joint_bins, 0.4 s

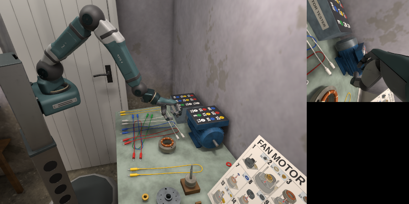R joints 49 44 113 -34 -33, 453 -464 134, 1 -51 -86, 90 -37 23, 8, tips 18 31 107, 18 64 108, 6 43 74. Torso joints 754. Base. Camera -112 -967 657, 56 67 -49, 75 -66 -3

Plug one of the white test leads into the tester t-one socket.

130 159 111 114 126 22 128 128 128 128 128 128 128 128 128 128 128 128 128
